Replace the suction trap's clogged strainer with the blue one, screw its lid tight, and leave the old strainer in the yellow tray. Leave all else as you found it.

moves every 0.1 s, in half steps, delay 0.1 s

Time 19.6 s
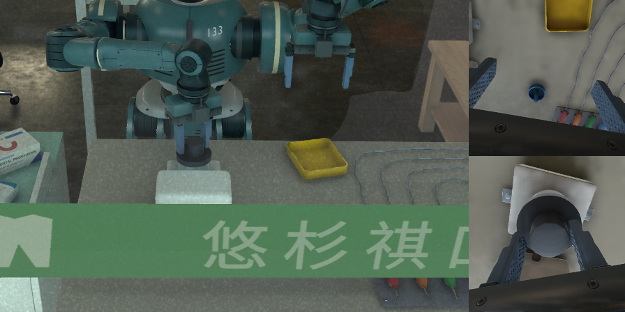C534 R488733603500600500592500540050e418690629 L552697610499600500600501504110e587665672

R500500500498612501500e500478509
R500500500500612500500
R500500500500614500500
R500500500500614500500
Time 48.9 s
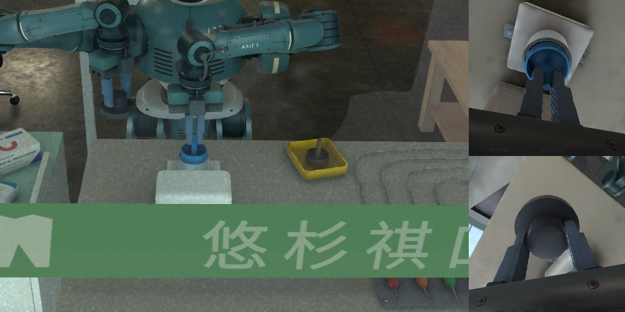C534 R445722632500600500564500577040e374691647 L488730603500600497599500513010e555679639

L500512500
L500510500
L500510500
L500512500
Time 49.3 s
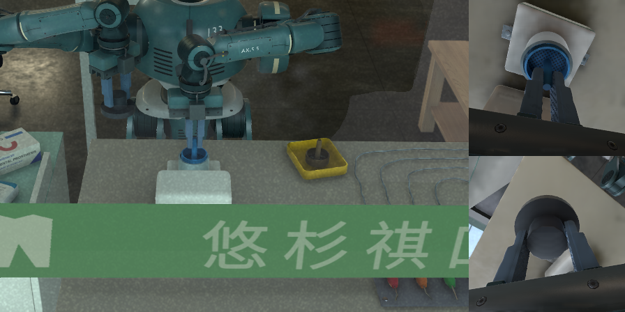C534 R445722632500600500564500577040e374691647 L488733603500600497599500513010e555680639

L500512500
L500512500
L500512500
L500512500e498498501
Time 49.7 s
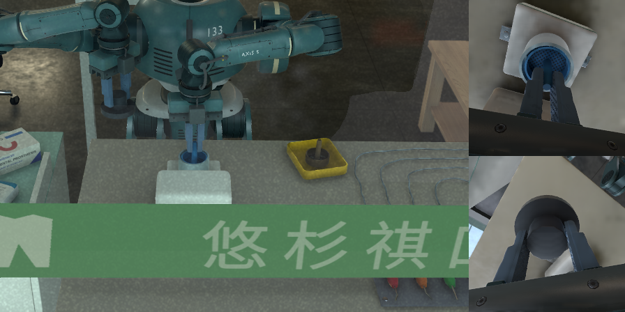C534 R445722632500600500564500577040e374691647 L488735603500600497599500513010e555681638

L500510500
L500508500
L500508500
L500508500
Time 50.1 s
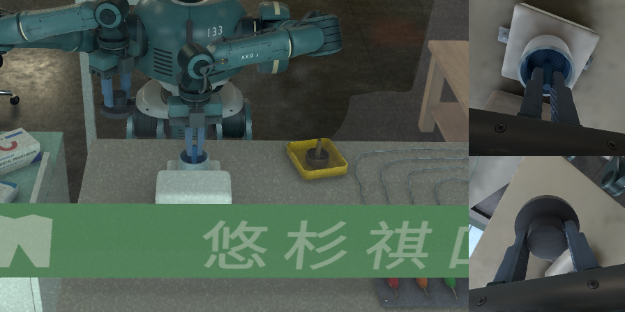C534 R445722632500600500564500577040e374691647 L488738603500600497599500513010e555681638

L500510500
L500500500
hold
hold
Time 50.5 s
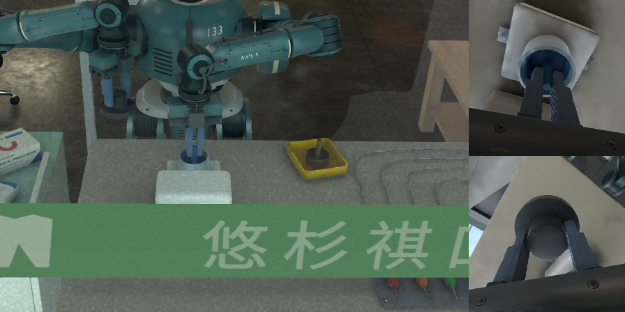C534 R445722632500600500564500577040e374691647 L488738603501600497599500513010e555681638

hold
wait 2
L500500500500500500520
hold
hold
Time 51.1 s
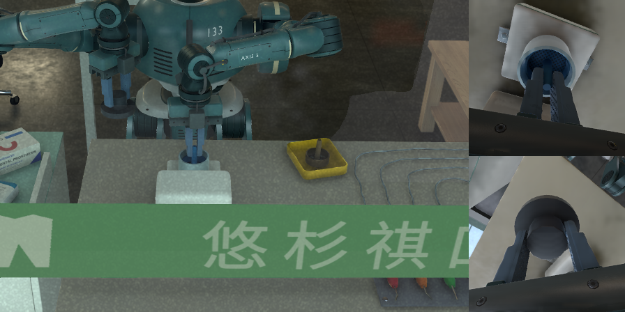C534 R445722632500600500564500577040e374691647 L488738603500600497599500513010e555681638

hold
hold
L500490500
L500474500
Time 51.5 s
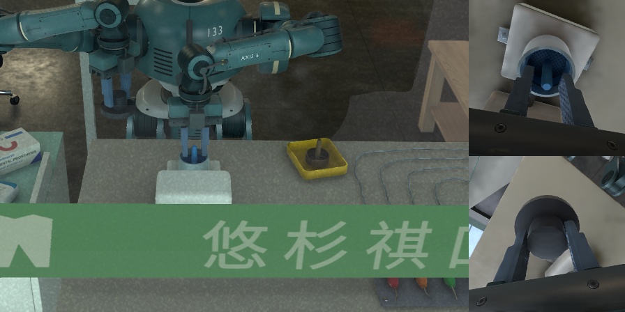C534 R445722632500600500564500577040e374691647 L488738603500600497599500513030e555681638

R506498495 L515454504
R517498489500498500500 L537442506
R538496477500496500500 L565444510
R554492464500496500500 L589458513e572484536
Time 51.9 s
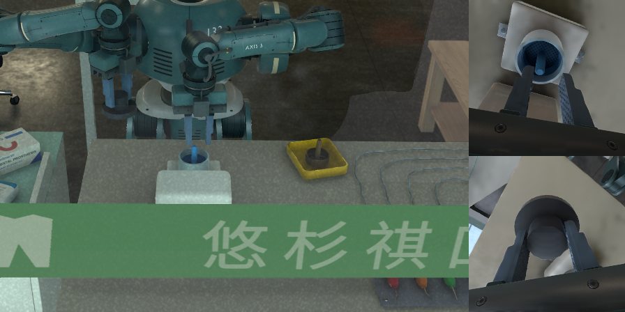C534 R447722630500600500563500578040e378690644 L493727603500600497599500513030e561678642

R568490453498496501500 L602472516
R577490448498496501500 L605482517499500498540
R582492445500494500500 L606488516499500498540
R584494445e585486469 L606492516502500499540e576514549
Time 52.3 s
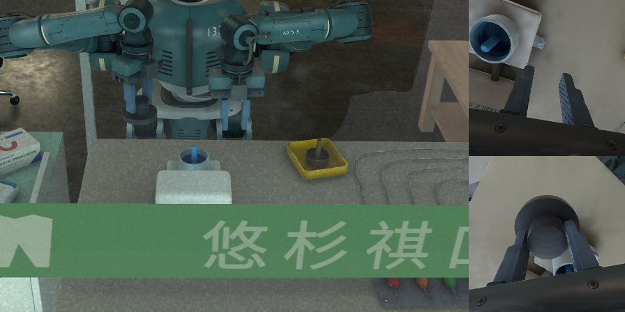C534 R460720621500600500561500579040e390688638 L512722606500600496599500513032e575677649

R584498445499496498500e586488475 L602496516502500499540
R582498445497494499500e588492479 L595498515500500500540
R575506449e583500483 L573498513500500500540
R565514456499496498500e572506487 L548498507500500500540
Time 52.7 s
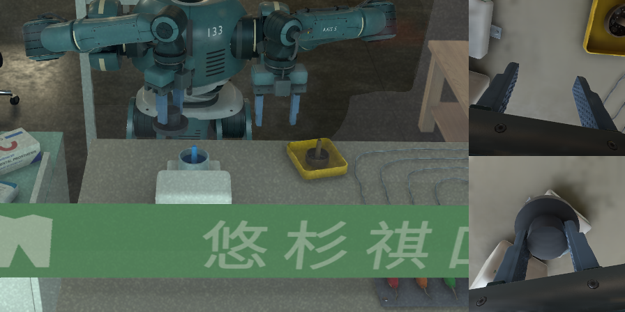C534 R480719608500600500557500582040e413686631 L536721610500600496599500513072e593682661

R543520470499496498500e547508492 L521500503501500497533
R522520482 L507500501
R508512494498498501500
R504504498500498500500
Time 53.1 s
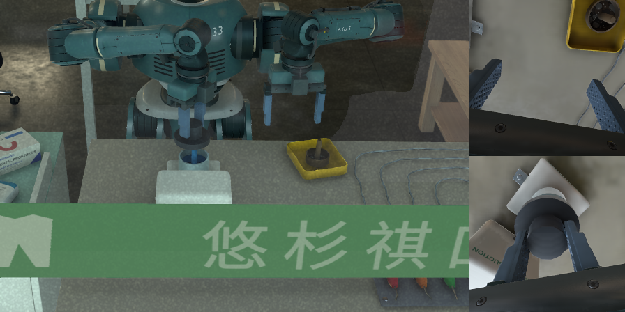C534 R488723603500600500556500583040e420687630 L540721611501600497599499513104e594683662

hold
hold
R498512501
R498526501
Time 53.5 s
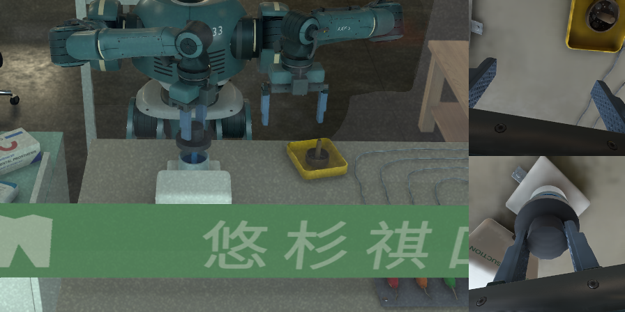C534 R489723603500600500555500584040e420688630 L540720611501600497599499513110e594683662

R500538500
R501544502
R501536502
R500524500500504500500
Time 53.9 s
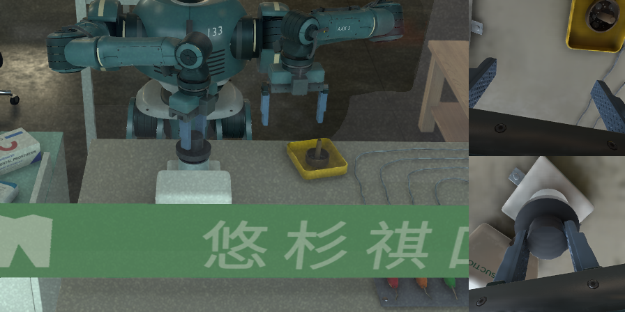C534 R489732603500600500555500584040e419692628 L540720611501600497599499513110e594683662

R500510500500530500500
R499510498500560500500
R498506496500588500500
R498506496501608502500
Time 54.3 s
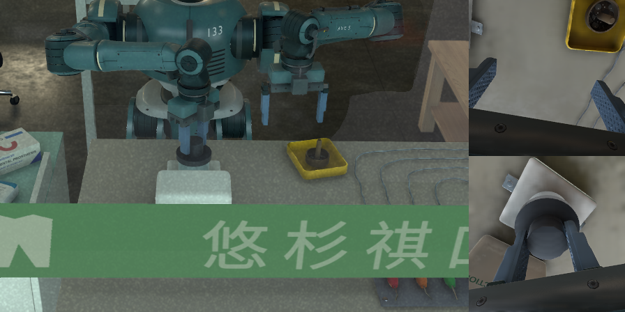C534 R489733603500600500571500570040e418692628 L540720611501600497599499513110e594683662

R498506496501616502500e501482506
R497506495501618502500
R497504495501620502500
R497504495501620502500
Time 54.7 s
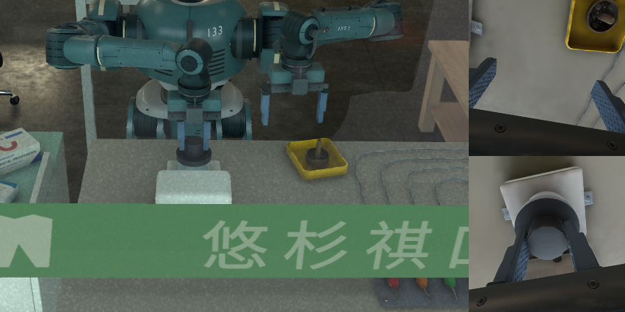C534 R489733604500600500600500497040e418689629 L540720611501600497599499513110e594683662

R497504495501620502500e502478508
R496504496503620501500
R496504496503620501500
R496504496503618501500
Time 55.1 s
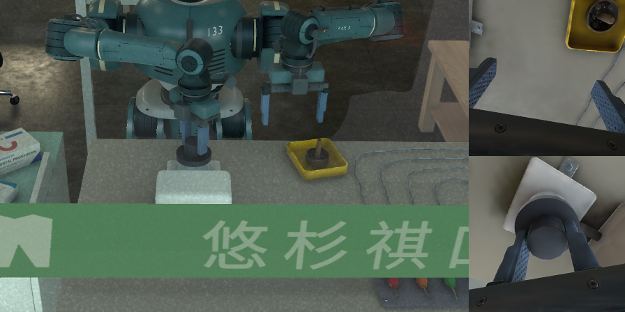C534 R489733603500600499562499421040e418684631 L540720611501600496599499513110e594683662

R496504497503618501500
R496504497503620501500e504476512
R495504498503620501500
R495504498503620501500
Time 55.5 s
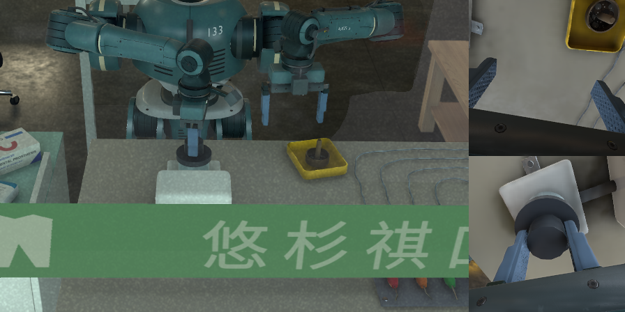C534 R489733603500600499480499402040e419680633 L540720611501600497599499513110e594683662

R496504500502618499500
R496504500502618499500
R497504499502618499500e508474516
R498504501502620499500
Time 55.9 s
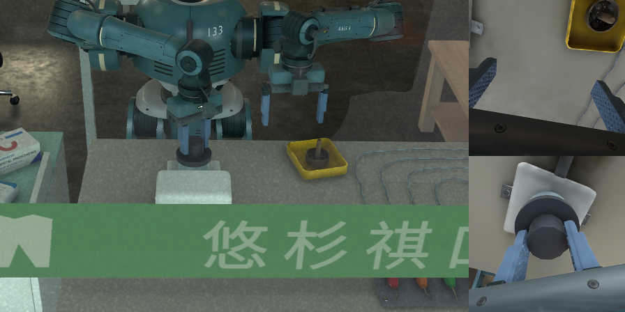C534 R489734603500600499413500452040e420675635 L540721611501600497599499513110e594683662

R498504501502620499500
R498504501502618499500
R499504503502618499500
R501504502502618499500e518472522
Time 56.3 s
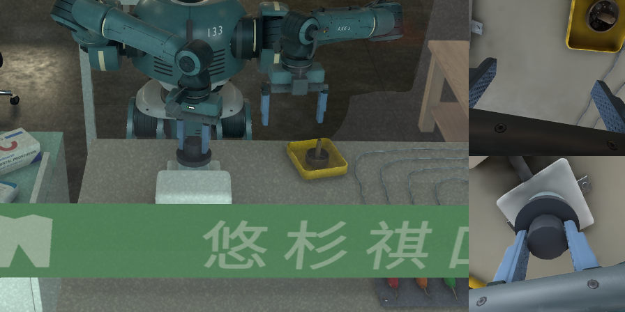C534 R489734603500600499407500536040e423670639 L540720611501600497599499513110e594683662

R501504502502618499500
R501504502502616499500
R503504501502600499500
R503502501502578499500
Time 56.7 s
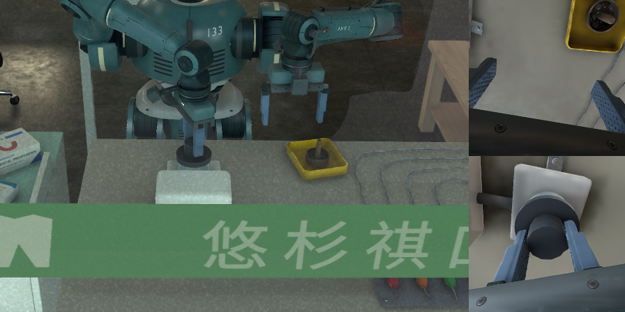C534 R488734603500600500466500594040e427664644 L540720611501600497599499513110e594683662

R502502499502544499500
R502502499502516499500
hold
hold
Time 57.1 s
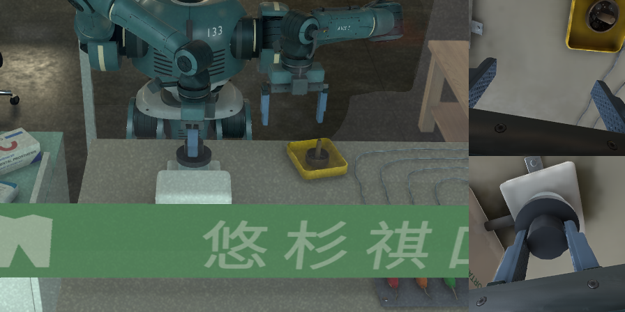C534 R488734603500600500502500600040e429662646 L540720611501600497599499513110e594683662

R500500500500500500500
hold
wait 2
R502500499500500500510
hold
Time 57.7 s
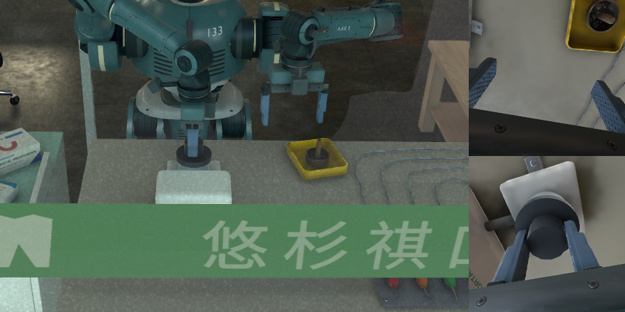C534 R488734603500600500502500600042e429662646 L540720611501600497599499513110e594683662

R500500500
hold
R500500500502490499500
R500502500502462499500
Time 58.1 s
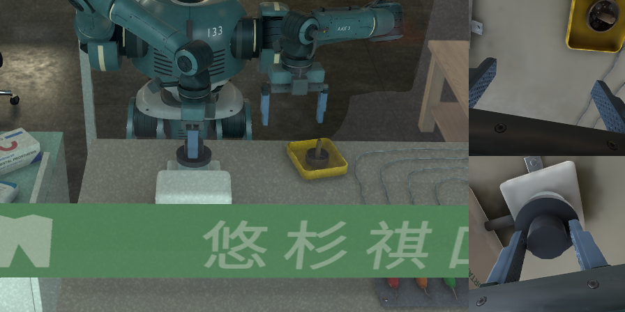C534 R488734603500600500499500600050e429662646 L540720611501600497599499513110e594683662

R502502499500430500500
R502502499499404498500
R500500500499386498500
R497500499499380498500
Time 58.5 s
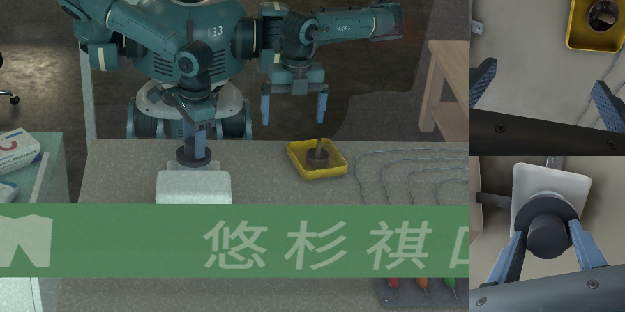C534 R489734603500600500447500585050e426665643 L540720611501600497599499513110e594683662

R500500500500380500500
R500502500500380500500
R500502500500378500500e487524484
R500500500499378498500
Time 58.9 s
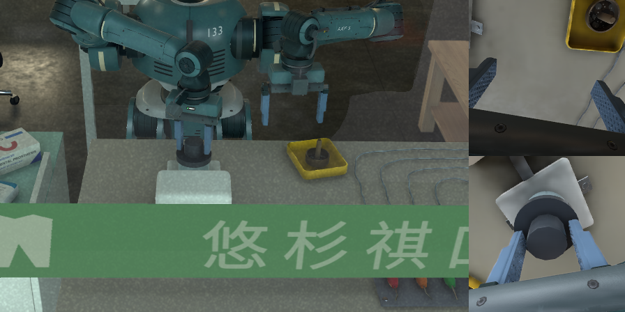C534 R489734603500600500401500512050e422672638 L540720611501600497599499513110e594683662

R500500500499380498500
R500500500500380500500
R500500500500380500500
R500500500500378500500e495522489
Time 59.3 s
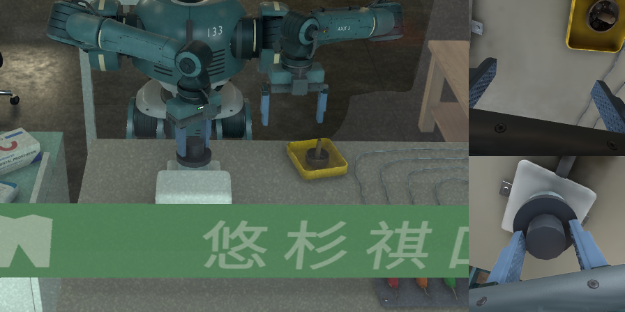C534 R489734603500600500429500430050e420677634 L540721611501600497599499513110e594683662

R500500500499378498500
R500500500499380498500
R500502500500380500500
R500502500500378500500
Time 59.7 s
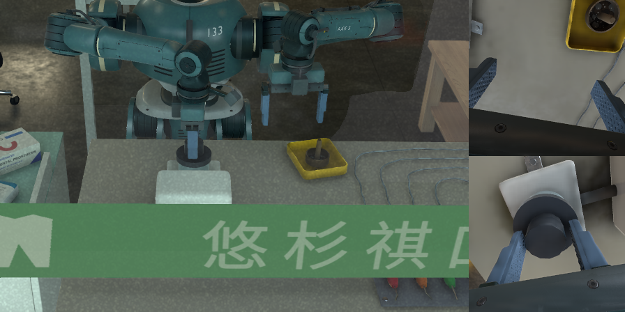C534 R489734603500600500510499400050e418682632 L540720611501600497599499513110e594683662

R500500500500378500500e499516494
R500500500500380500500
R500498500500380500500
R500500500502378499500
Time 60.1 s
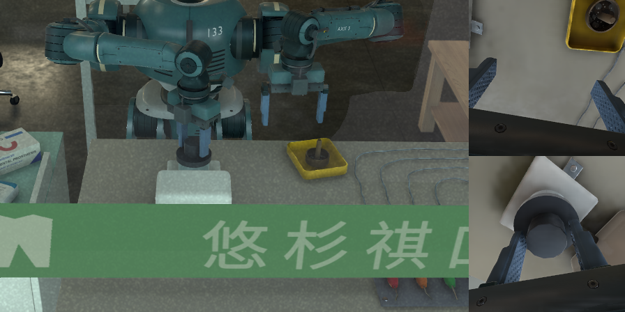C534 R489734603500600500584500445050e418687630 L540720611501600497599499513110e594683662

R499500498500378500500
R500500500500380500500
R500500500500386500500e501508497
R500502500500404500500
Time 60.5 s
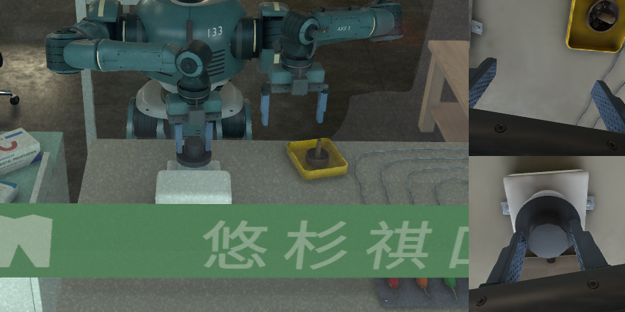C534 R489734603500600500595500531050e418691629 L540720611501600497599499513110e594683662

R500500500500432500460
R500500500500466500460
R500500500500490500460
R496500497500500500490
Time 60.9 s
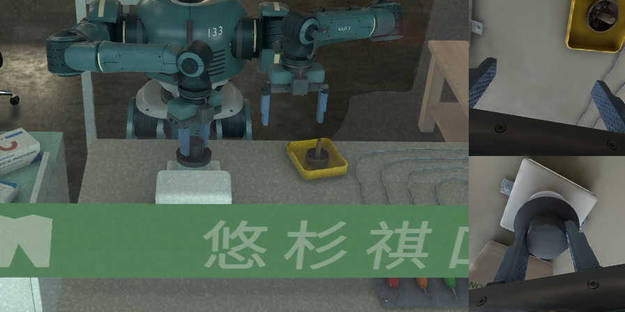C534 R489734603500600500574500567040e419692628 L540721611501600497599499513110e594683662

R496500497500502500490
R496500497500502500490
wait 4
R496500497500526500500
R496500497500556500500
R496500497500584500500
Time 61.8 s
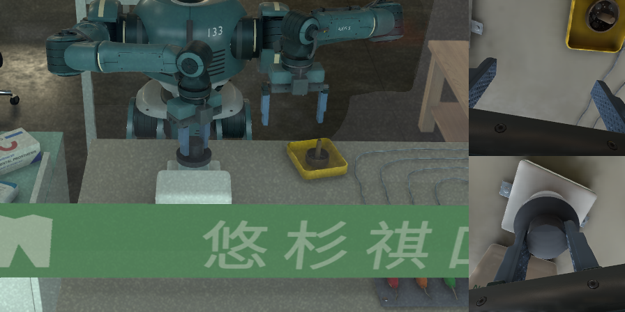C534 R489734603500600500582500558040e419692628 L540720611501600497599499513110e594683662

R496500497500604500500
R497500499501614502500
R497500499501616502500e499480507
R497500499501616502500
